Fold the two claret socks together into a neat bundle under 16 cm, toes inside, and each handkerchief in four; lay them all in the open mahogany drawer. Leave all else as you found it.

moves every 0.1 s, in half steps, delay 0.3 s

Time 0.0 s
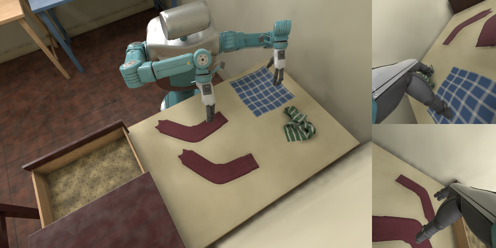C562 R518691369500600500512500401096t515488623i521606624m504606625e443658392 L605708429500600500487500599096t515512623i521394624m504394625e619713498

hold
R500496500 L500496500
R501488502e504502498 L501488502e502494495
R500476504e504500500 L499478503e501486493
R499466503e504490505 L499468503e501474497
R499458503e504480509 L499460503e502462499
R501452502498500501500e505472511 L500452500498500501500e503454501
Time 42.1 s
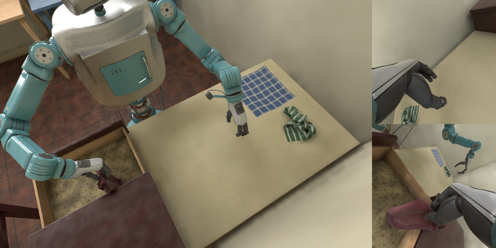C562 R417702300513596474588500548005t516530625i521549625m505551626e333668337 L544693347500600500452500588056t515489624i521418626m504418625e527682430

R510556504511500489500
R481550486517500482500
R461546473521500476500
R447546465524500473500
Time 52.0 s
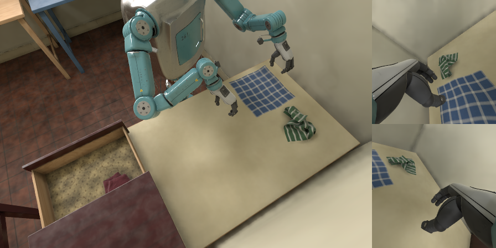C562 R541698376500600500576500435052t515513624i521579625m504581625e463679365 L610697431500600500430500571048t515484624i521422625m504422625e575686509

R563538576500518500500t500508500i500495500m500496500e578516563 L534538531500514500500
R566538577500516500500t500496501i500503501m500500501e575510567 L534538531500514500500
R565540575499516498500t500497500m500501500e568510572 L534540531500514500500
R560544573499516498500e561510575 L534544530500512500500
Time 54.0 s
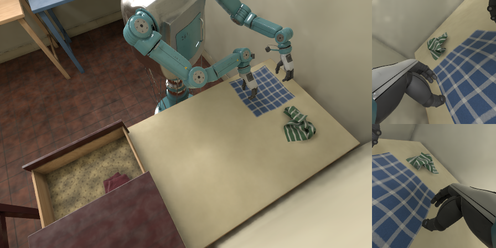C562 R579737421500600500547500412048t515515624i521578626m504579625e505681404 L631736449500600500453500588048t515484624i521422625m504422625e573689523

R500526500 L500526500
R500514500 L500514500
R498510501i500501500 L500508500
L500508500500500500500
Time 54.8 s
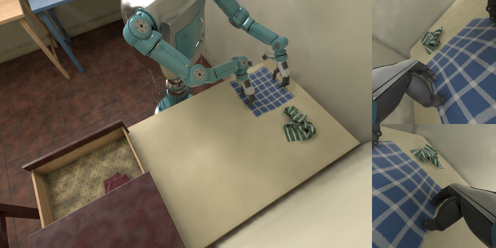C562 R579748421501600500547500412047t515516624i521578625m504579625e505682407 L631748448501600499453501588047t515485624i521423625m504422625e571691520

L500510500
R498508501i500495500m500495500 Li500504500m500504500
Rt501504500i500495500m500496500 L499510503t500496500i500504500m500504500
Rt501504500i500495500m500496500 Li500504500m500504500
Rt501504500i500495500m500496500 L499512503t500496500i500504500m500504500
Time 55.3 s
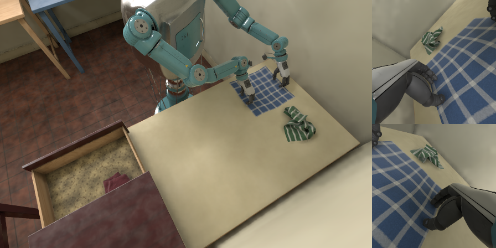C562 R579748421501600500547500412040t515518624i521574625m504574625e505682407 L631748448501600499453501588041t515482624i521426625m504426625e571691520

R497510499t500505500i500495500m500496500 Li500504500m500504500
Ri500495500m500496500 Lt500496500i500504500m500504500
Rt500505500i500495500m500496500 Li500504500m500504500
Rt500505500i500494500m500496500 Lt501496500i500504500m500504500
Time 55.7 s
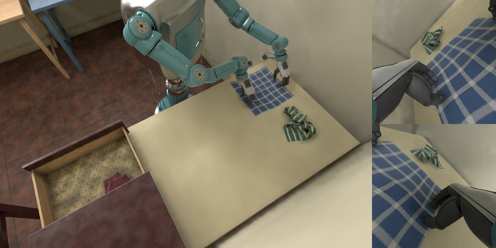C562 R579748421501600500548500412031t515522624i521568626m504568625e505682407 L631748448501600499453501588034t515480624i521431625m504432625e571691520

Rt500505500i500494500m500496500 L499510503t501495500i500504500m500504500
Rt500505500i500494500m500496500 Li500504500m500504500
Rt501506500i500494500m500496500 L501512502501500502500t501495500i500504500m500504500
R498508496t501506500i500494500m500496500 Lt500495500i500504500m500505500
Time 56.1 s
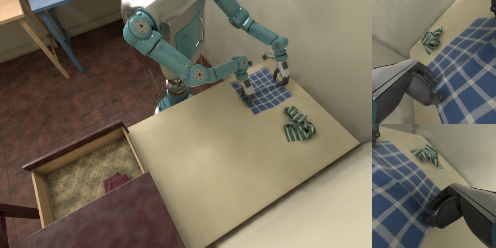C562 R579748421501600500548500412023t515525625i521562626m504564625e505682407 L631748448501600500453501588029t515479624i521435625m504435625e571691520

Rt500506500i500494500m500496500 Lt500494500i500503500m500505500
R499510498t500506500i500494500m500495500 L498512501503500501500t500494500i500503500m500505500
Rt500506499i500494499m500495500 Lt500494500i500504500m500504500
Rt500506499i500493498m500495500 Lt501494500m500504501
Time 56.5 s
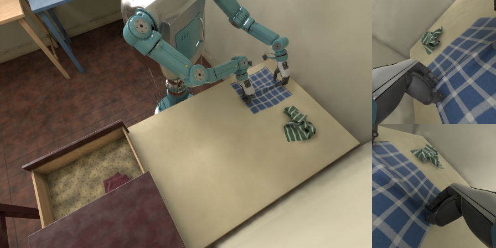C562 R579748421501600500547500412010t515531625i521554626m504558625e505682407 L631748448500600500453500588020t515475625i521440625m504442625e571691520

Rt500506499m500495500 L499510503t501493500i500503501m500504501
Rt500501500m500495500 L499512503t501493499i500504500m500505500
Rm500495500 L499512503501500502500t500493500i500504500m500505500
Rt500503499i500501500m500499499 Lt500493500i500505500m500505500
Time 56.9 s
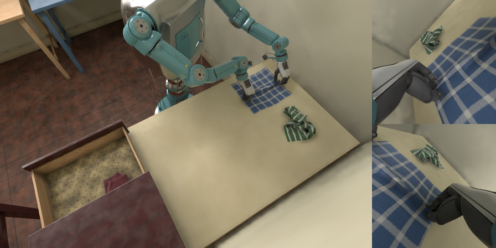C562 R579748421501600500548500412002t515534625i521549625m504553625e505682407 L631748448500600501453499588011t515471625i521444625m504447625e571690520

Rt501510498i499497499m500498499 Li500505500m500505500
Rt501516495i499493497m500497497 L500514504t500497499i500506499m500500499
Rt502518494i499490496m500495497 Lt501491498i500504499m500503499
Lt501484496i499507498m500505498
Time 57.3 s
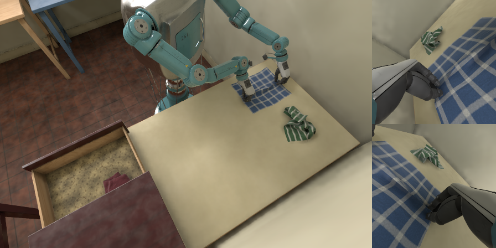C562 R579748421500600500548500412000t515536624i521550625m504551625e505682407 L631747448500600500453500588004t515468626i521448626m504451626e572690519

L498514505t502478494i499510496m500507497
R499510498m501497499 Lt502477492i499511495m500507496
Lt501481493i499511495
Lm501506497
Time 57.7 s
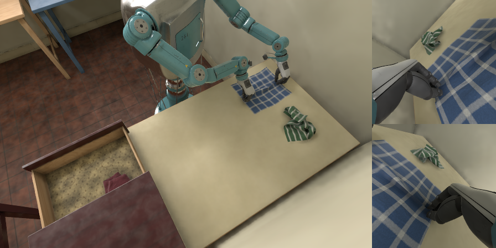C562 R579748421501600500547500412000t515537624i522550625m504549624e505682407 L631747448500600500453500588000t516464625i521450625m504452625e571690519

hold
hold
R498496496 L500500504
R498478496 L500482504
R500446496 L502450504
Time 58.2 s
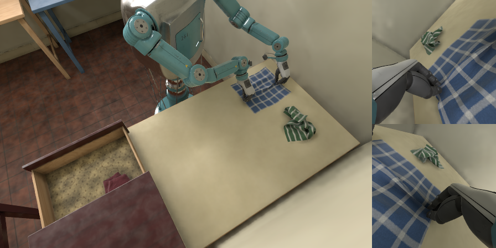C562 R579748421501600500547500412000t515537624i522550625m504549624e505682407 L631747448500600500453500588000t516462625i521450625m504453625e571690519

R500420494e515462462 L504420500
R501404491e525440455 L505404496
R503400490e526434457 L506400493
R504400490i498489496e525430462 L506400493500498500500
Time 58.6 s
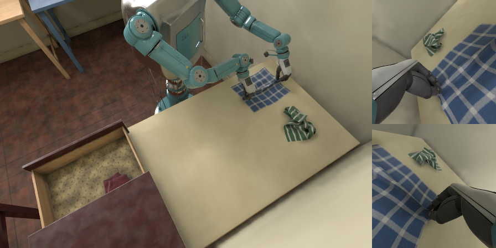C562 R579735420501600500547500412000t515538624i522550625m505549624e506679402 L632735448499600501453499588000t516462625i521449626m504454625e573689522

R503404486e522426463 L503404490
R501422471501496502500e509434459 L497422477500496500500
R500444452501490502500m500497499e493454451 L490444465501492502500
R500472426501486502500e473474440 L479472448501486502500
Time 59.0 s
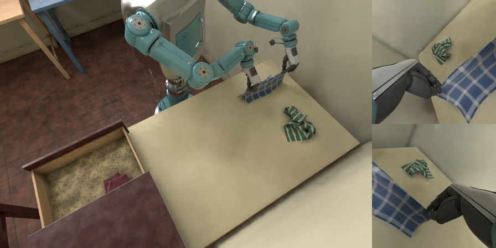C562 R580716418501600500547500412000t515537624i521549625m505549624e511664393 L632717447500600501452499588000t516462625i521449626m504454625e578683522

R499492408500482500500t502516495e460486434 L472494438500482500500
R498502399500480500500 L469504430499480498500
R497506398500478500500i499489495 L469506429500478500500
R497508398500478500500m500497498 L469508429500478500500
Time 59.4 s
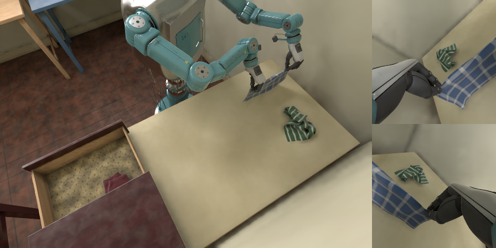C562 R579709401500600500557500418000t515537624i520549625m504548624e506657381 L628709435499600501443499582000t516462625i521449626m504454625e579682514

R496508396500478500500m500496498 L469508429500478500500
R496508396500480500500i500487495 L467506429499480498500
R497506398500480500500 L468506431499480498500
R497506402499480498500 L471508434500480500500
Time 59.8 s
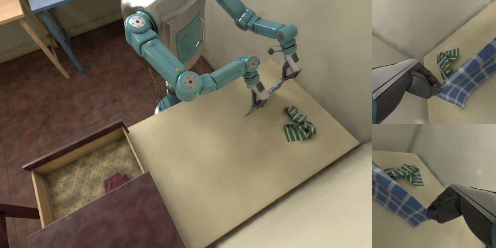C562 R579710381499600500568501427000t514539624i520551626m504549624e495655369 L622711422499600501432498573000t516462625i521449626m504454625e575683501

R496506411499482498500t502517494 L473508440502482499500
R497506434500486500500 L479504454502486499500
R500502457500492500500 L486502471499492498500
R501500480 L495502487
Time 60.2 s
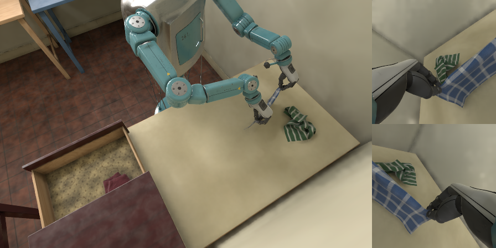C562 R578712359499600500579500438000t516538624i523549625m504548624e487654363 L615712406499600502421499561000t516462625i521449626m504454625e570681488

hold
L500500500
hold
hold
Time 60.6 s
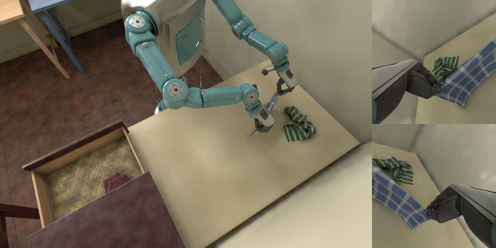C562 R578712355500600500580500440000t516538624i523549625m504548624e485654362 L613712404500600501420499559000t516462625i521449626m504454625e568679484

hold
hold
hold
hold
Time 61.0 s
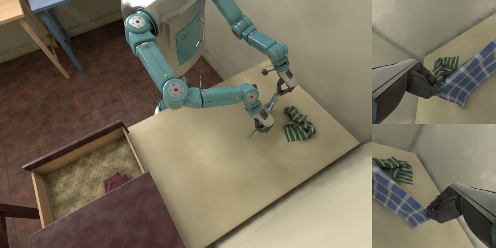C562 R578712355500600500580500440000t516538624i523549625m504548624e485654362 L613712404500600501420499560000t516462625i521449626m504454625e568680485

hold
L500500500500498500500
hold
hold
hold
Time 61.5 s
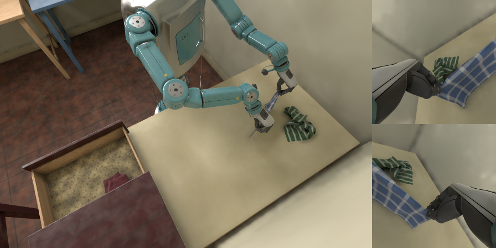C562 R578712355500600500580500440000t516538624i523549625m504548624e485654362 L613713404500600501419499559000t516462625i521449626m504454625e568680485

hold
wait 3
R493510505498498496500 L493510505497500497500
R483522511494498491500 L484520513495500493500
R468538522490500487500 L469536524490500487500
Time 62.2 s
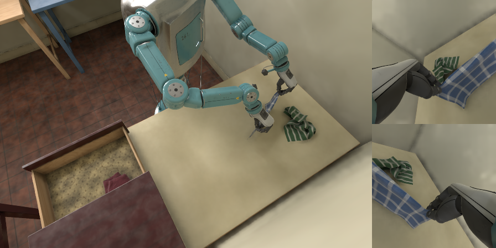C562 R578712355500600500580500440000t516538624i523549625m504548624e485654362 L613713404500600501419500559000t516462625i521449626m504454625e568680484

R456550531485500480500 L456546531485500480500e472566570
R446554542483498474500e438546491 L445550540481500475500e476562590
R437550547481498473500e434548497 L435548546481500473500e469556595
R430542550481500475500e434550503 L427544549481500475500e446558589
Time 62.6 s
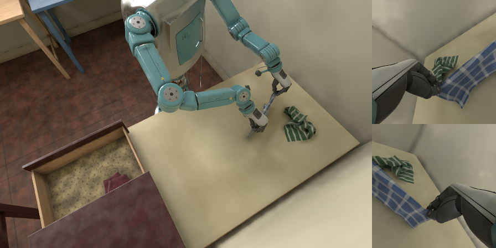C562 R572719359509599493580488441000t515538624i523549625m504548624e477660360 L608719408509599494420511558000t516462625i521449626m504454625e564690494

R426538552484500476500e437550509 L425538550482500477500e432554582
R428534551485500478500e441546513 L426534552485500478500
R429534553485500480500e447542517 L427534554488500481500
R429534553488500481500e452540520 L428536551489500483500
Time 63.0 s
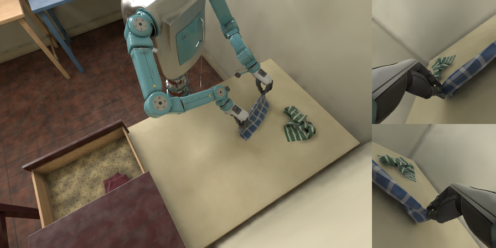C562 R558728369527594480576466445000t515537624i523549625m504548624e463671360 L594728418527594480424534555000t516462625i521450626m504454625e554702513

R428536551490500485500e456538520 L428536551490500485500
R430538550490500487500m501496499e460536523 L430538550490500487500
R432538549491500489500e465534525 L432538549491500489500
R436536545492500490500e469530525 L435538546494500491500
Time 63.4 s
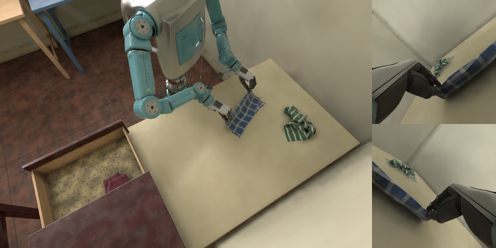C562 R543736380539588472571452448000t515537624i523549625m504548624e452679364 L579735429539588471429548551000t516462625i521450625m504454625e541707529

R443536540495500493500m500496498e474528526 L441536541497500493500
R456528531497500497500e482520520 L458528530498498494500
R472520520497500499500 L473520519
R489510509 L487510510499500498500
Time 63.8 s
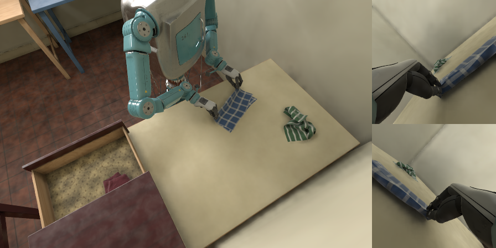C562 R530743390546583467567444451000t515537625i523549625m505547625e445686370 L565743438545583467433556549000t516462625i521450625m504454625e531707540

hold
hold
hold
hold
